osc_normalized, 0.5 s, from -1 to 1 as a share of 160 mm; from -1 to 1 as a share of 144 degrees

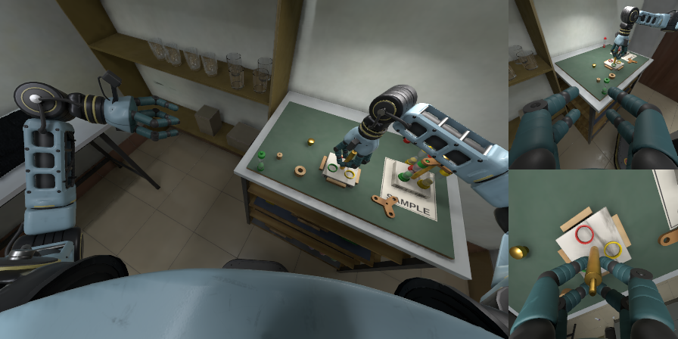R 473 -278 92, 2 1 -100, -82 -58 -3, 10, tips 18 -12 131, 19 15 131, -19 5 128, -19 -5 128. L 458 240 249, 31 -86 -41, -93 -36 5, 39, tips 19 28 131, 19 -27 131, -19 -27 131, -19 27 131. Base. Camera 123 4 553, 54 3 -84, 6 -100 0

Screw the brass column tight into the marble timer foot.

[0.113, -0.010, 0.003, 0.013, 0.008, -0.409, 1.00, 0.000, 0.000, 0.000, 0.000, 0.000, 0.000, 0.000, 0.007, 0.000, 0.000, -0.007, 0.001, 0.000, 0.000, 0.000, 0.000, 0.000, 0.000, 0.32, 0.000, 0.000, 0.000, 0.000, 0.000, 0.000, 0.000, 0.000, 0.000, 0.000, 0.000, 0.000, 0.000, 0.000, 0.000]
